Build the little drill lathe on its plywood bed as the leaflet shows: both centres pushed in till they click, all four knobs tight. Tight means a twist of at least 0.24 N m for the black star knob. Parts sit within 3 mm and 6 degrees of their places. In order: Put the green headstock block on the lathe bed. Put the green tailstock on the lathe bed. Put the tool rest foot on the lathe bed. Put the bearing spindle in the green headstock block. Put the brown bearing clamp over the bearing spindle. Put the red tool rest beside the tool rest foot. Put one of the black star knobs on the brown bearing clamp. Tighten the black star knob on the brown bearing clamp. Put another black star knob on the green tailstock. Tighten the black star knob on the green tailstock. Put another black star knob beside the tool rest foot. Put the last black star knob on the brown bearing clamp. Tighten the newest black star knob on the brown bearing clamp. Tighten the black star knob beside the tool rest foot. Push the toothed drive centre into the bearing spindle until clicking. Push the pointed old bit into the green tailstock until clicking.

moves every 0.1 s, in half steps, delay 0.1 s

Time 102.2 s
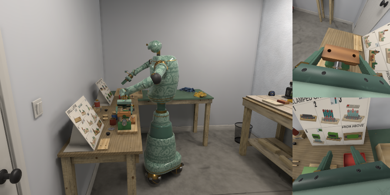C514 R424605849426564479473500596058e521540896 L460617591505558418400500494100e521555623

L501516498
L503516499500502500500
L502512501
L500510500
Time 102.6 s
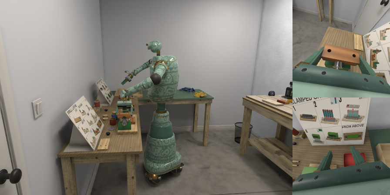C514 R424605849426564479473500596058e521540896 L460621591504558418400500494100e521556623

L500510500
hold
hold
hold
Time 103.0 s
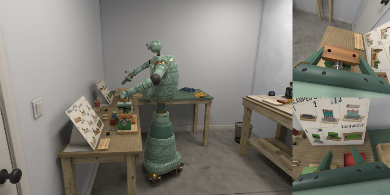C514 R424605849426564479473500596058e521540896 L460622591504558418400500494100e521556623

L502518501
L501536503
L501534503
L500522500
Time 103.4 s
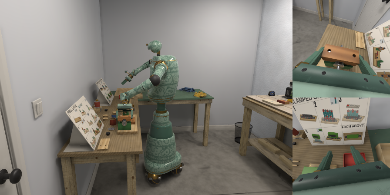C514 R424605849426564479473500596058e521540896 L460628591505558418400500494100e519559625

L502516501
L502516501
hold
hold
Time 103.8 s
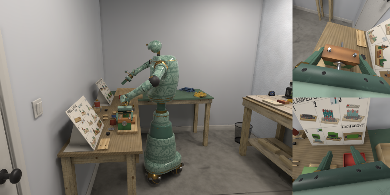C514 R424605849426564479473500596058e521540896 L460630591504557418400500494100e518560625

hold
L502502501500500500510
hold
hold
hold
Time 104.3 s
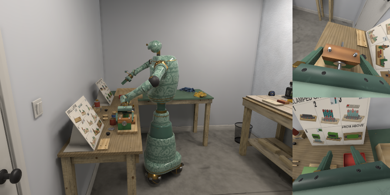C514 R424605849426564479473500596058e521540896 L460631591504557418400500494110e518561625

hold
hold
L498474513
L496448524
L490436522
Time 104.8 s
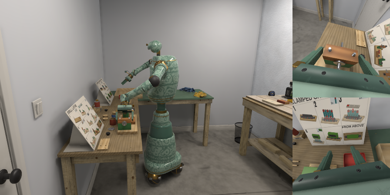C514 R424605849426564479473500596058e521540896 L460626594504557418400499495110e519559624

L480440508
L461462476
L451486450500498500460e467500509
L472496469500500500460
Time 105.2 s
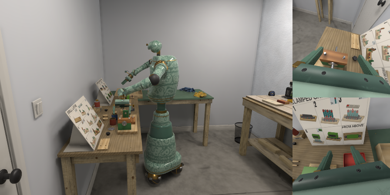C514 R424605849426564479473500596058e521540896 L452617590505558418400500494098e516557625

L506496506500500500460
L539498543500500500465
L552500559
L537500542
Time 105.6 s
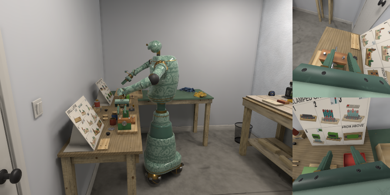C514 R424605849426564479473500596058e521540896 L458617597504558418400499494034e519555624

L514502514500500500500
L502502501
hold
hold
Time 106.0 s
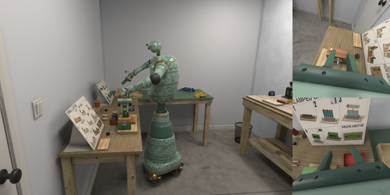C514 R424605849426564479473500596058e521540896 L459617599504558418400499494034e520555623

hold
B500500496
B500500485
B499500470
B499499455
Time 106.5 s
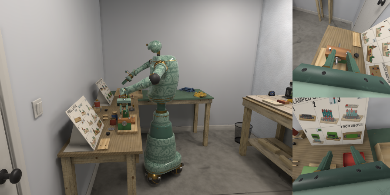C514 R427605852425564481476500597058e527540897 L455617601502558418400499497034e514555625

B499499443
B499499435
B499499430
B499500429
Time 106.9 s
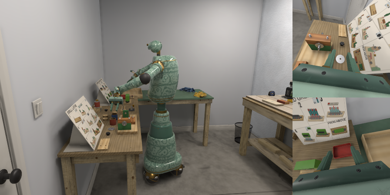C514 R445605872423564494493500600058e554540898 L429617620488558419401499515034e490555633

B499500432
B499499440
B499499452
B499500466
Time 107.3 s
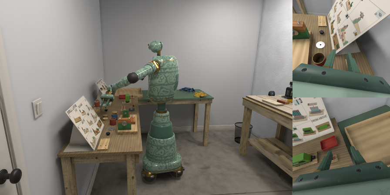C514 R469605889423564509512500599058e579540895 L405617644473558423406499533034e469555645

B500500481
hold
hold
hold
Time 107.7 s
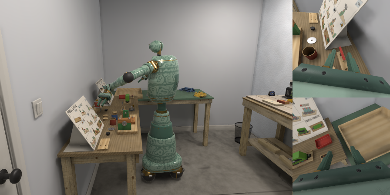C514 R475605892424564513517500599058e583540893 L400617651469558424407499538034e465555647

hold
L492516490500488500500
L483534482500474500500
L478542478500470500500
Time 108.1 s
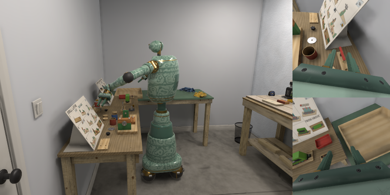C514 R476605892424564513517500599058e583540893 L399619650474558423405499532034e462558651

L480542479500470500500
L482540480500470500500
L482540480500470500500
L479540481501470503500
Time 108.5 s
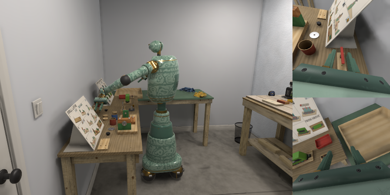C514 R475605892424564513517500599058e583540893 L394629645492558419400500509034e455566661

L480538484501474503500
L488522489500484500500
hold
hold
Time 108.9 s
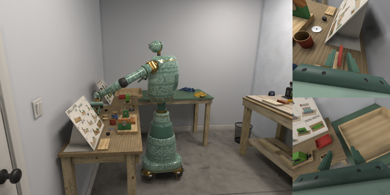C514 R475605892424564513517500599058e583540893 L391635642506558419400500493034e451570671

hold
L502518494499502502496
L502536489498502503494
L503540485
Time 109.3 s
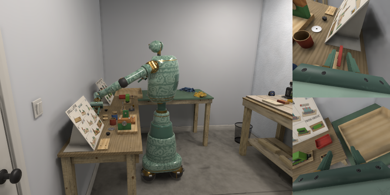C514 R475605892424564513517500599058e583540893 L391638641504557418400499494028e451572673

L501532484
L501520491500500500500
L501506496
hold
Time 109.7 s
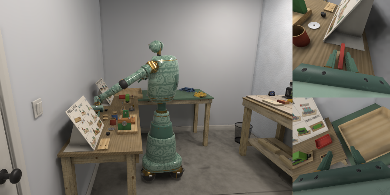C514 R475605892424564513517500599058e583540893 L392644639504557418400499494028e451575676

L500498500500500500472
hold
hold
hold
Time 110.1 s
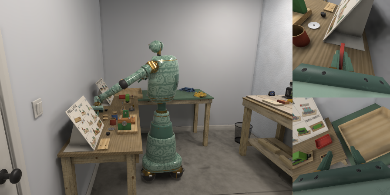C514 R475605892424564513517500599058e583540893 L392643639504557418400499494012e451575676

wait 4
L500502500
L499502502
hold
L500502500502500501500
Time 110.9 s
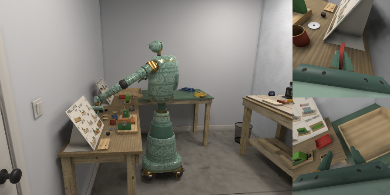C514 R475605892424564513517500599058e583540893 L392643639504556418400499494012e451575677

hold
L500498500
L500480500
L503458502
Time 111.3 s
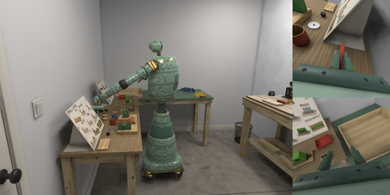C514 R475605892424564513517500599058e583540893 L391642639504557418400498494012e451574674

L519442508
L539436517
L559432523e531454429
L574436526e532452435
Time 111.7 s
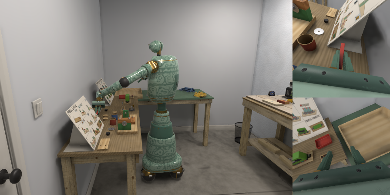C514 R475605892424564513517500599058e583540893 L399629642503557418400497495012e456565660

L585442521
L591450515
L598460505
L603472494
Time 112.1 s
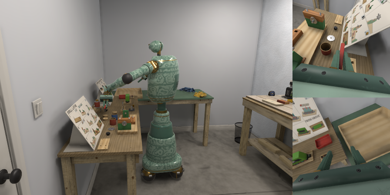C514 R475605892424564513517500599058e583540893 L418619646502557418400497495012e465556647

L605484484
L605492479
L605498477
L604500474
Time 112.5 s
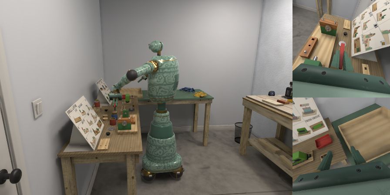C514 R475605892424564513517500599058e583540893 L440617643503557418400498495012e476547639

L606500472
L606498472
L604500471
L599506468
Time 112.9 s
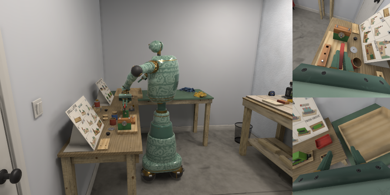C514 R475605892424564513517500599058e583540893 L462617637503557418400498494012e486538633

L586520454
L566534441
L531550429
L501556431
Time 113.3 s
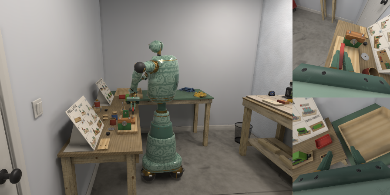C514 R475605892424564513517500599058e583540893 L475624625504557418400498494012e490534632

L493536457
L497512486
hold
hold
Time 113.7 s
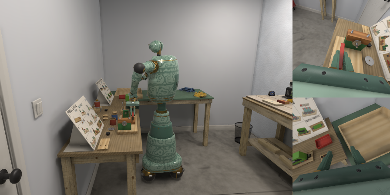C514 R475605892424564513517500599058e583540893 L474629619504557418400498494012e489535632

L498506499499500497500
L498514499499500494500
L500516500
L500512500
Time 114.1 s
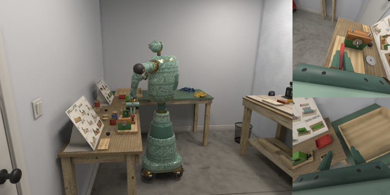C514 R475605892424564513517500599058e583540893 L474632619505557418400501494012e488537633

L500510500
L500510500
L500506500
hold
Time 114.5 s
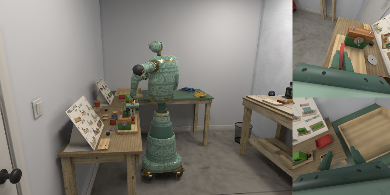C514 R475605892424564513517500599058e583540893 L474634619505557418400501494012e487539633

hold
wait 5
L501504498
L501510498
L500514500
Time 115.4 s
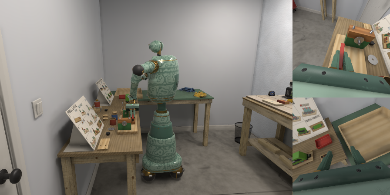C514 R475605892424564513517500599058e583540893 L474635619505557418400501494012e487540633

L500514500
L500514500
L500512500
L502508501
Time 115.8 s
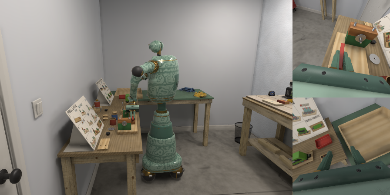C514 R475605892424564513517500599058e583540893 L474638619505557418400501494012e485542634

hold
hold
L500504500501498498511
hold
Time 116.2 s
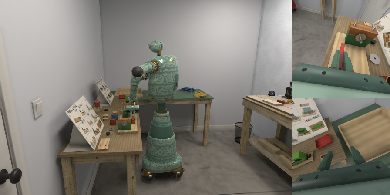C514 R475605892424564513517500599058e583540893 L474638619506556417400501494022e485543634

hold
hold
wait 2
L500470514
L496442531502500501500
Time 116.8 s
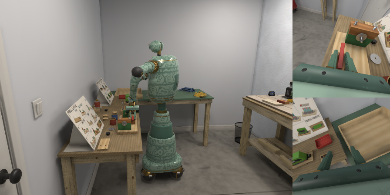C514 R475605892424564513517500599058e583540893 L474638619506556418400501493023e486541634

L480436540502496504500
L460446541503490507500e513486495
L431468538505482511500
L410490533508474513500
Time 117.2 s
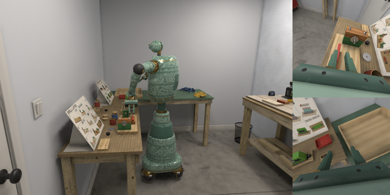C514 R475605892424564513517500599058e583540893 L468625627508559419401498489023e488538633

L405502537509470516500
L409504545510468517500
L420502550511468519500
L432502555511468519500
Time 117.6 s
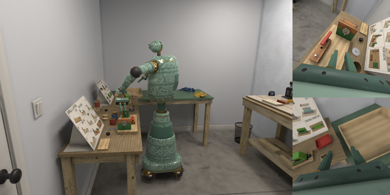C514 R475605892424564513517500599058e583540893 L448626636519566427407488466023e479546637

L439504558511468519500
L444504561511470519505
L449502562512470518500
L453502562512468518505
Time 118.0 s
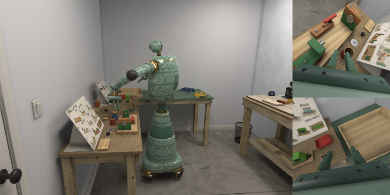C514 R475605892424564513517500599058e583540893 L436626649525575438420480444028e470551643

L453504562512468518500
L453504562509468518504
L450502563509468518500e463508533
L449502565512470518505
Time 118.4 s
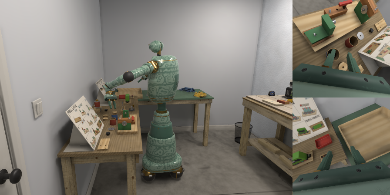C514 R475605892424564513517500599058e583540893 L425627662528582451439476424037e462555649

L449502565512470518500
L450502563511468519505
L450502563511468519500
L450502563511468519503
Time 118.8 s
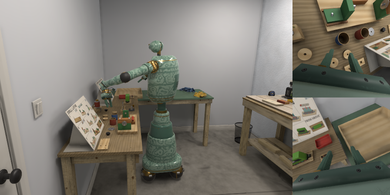C514 R475605892424564513517500599058e583540893 L414627676527590465462476411047e456557657

L450502563511468519500
L450504563512470518500
L452506564512470518500
L455508566511468519500
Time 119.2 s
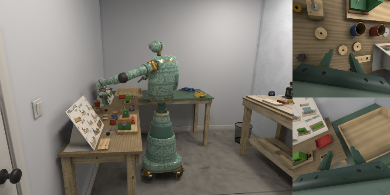C514 R475605892424564513517500599058e583540893 L403628690522595478487481403050e450559665

L461514568511468519500
L469524571511468519500
L483538575511470519500
L495550579511470519500
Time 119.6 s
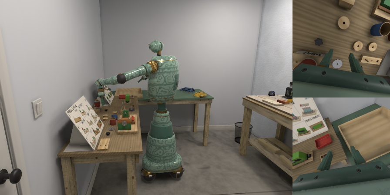C514 R475605892424564513517500599058e583540893 L396632705512599490513489402050e448563672

L507560582513470521500
L515562578512472518500
L513542549507482512500
L507516519
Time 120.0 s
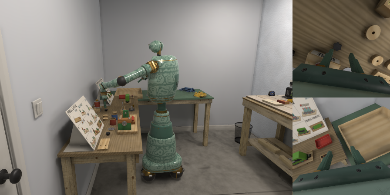C514 R475605892424564513517500599058e583540893 L397644722501600500534499406050e448569676

hold
hold
hold
hold
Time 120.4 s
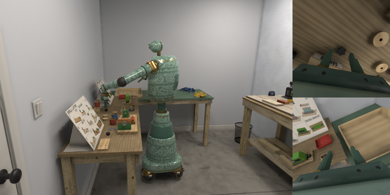C514 R475605892424564513517500599058e583540893 L397645723500600500535500406050e448569675

hold
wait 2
L501514498500500500497
L498530499502500501494
L500534500
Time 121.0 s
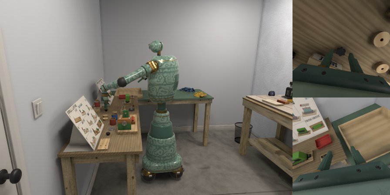C514 R475605892424564513517500599058e583540893 L397648722500600500535500406044e449571676

L500528500
L500516500500500500500
L501506498
hold
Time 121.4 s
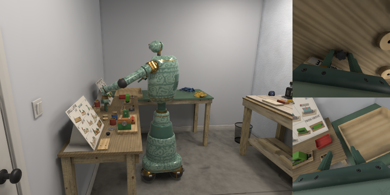C514 R475605892424564513517500599058e583540893 L397652722500600500535501406044e449573677

L500500500500500500460
L500500500500500500460
L500498500500500500462
hold
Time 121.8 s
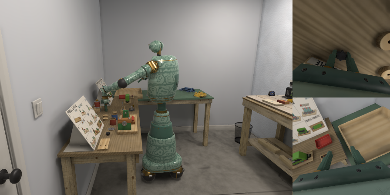C514 R475605892424564513517500599058e583540893 L397652722500600500535500406030e449573678

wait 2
L502478501
L502454501502498501500
L504446501506488499500
L507450504509478497500
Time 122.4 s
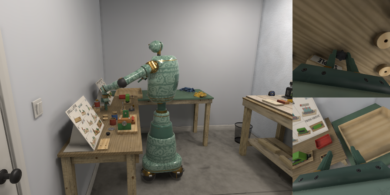C514 R475605892424564513517500599058e583540893 L397646723499600501537502407030e449569674

L507456507514472497500
L507464507516468498500
L510468507516466498500
L510468507517466497500
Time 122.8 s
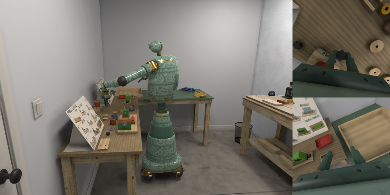C514 R475605892424564513517500599058e583540893 L399638724499599511556510418030e451566668

L508466506517466497500
L510466507516466498500
L509466508516466498500
L507468507517466497500
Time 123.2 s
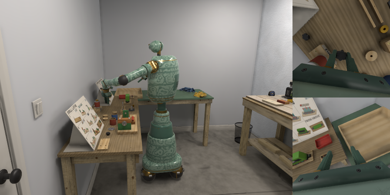C514 R475605892424564513517500599058e583540893 L401630725496597522575518436030e454563662

L508468506517466497500
L508468506516466498500
L507466507516466498500
L507466507516466498500
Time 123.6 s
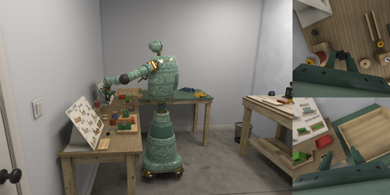C514 R475605892424564513517500599058e583540893 L402623727491594532589522460030e457560656

L507466504516466498500
L507466504516466498500
L506466506517466497500
L506468506516468498500
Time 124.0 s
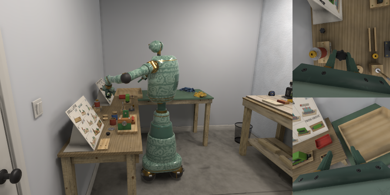C514 R475605892424564513517500599058e583540893 L404616728483590540596524487030e461556651

L505480503510480499500
hold
hold
hold
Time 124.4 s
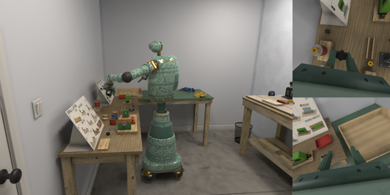C514 R475605892424564513517500599058e583540893 L404613729478588543597524500030e462555650

B500502503
B499506514
B497512530
B495517546
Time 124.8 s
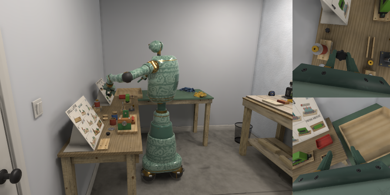C514 R471605889424564510514500599058e577540892 L405613724477588542597524503030e467555644

B493522558
B492526566
B492527570
B492527570
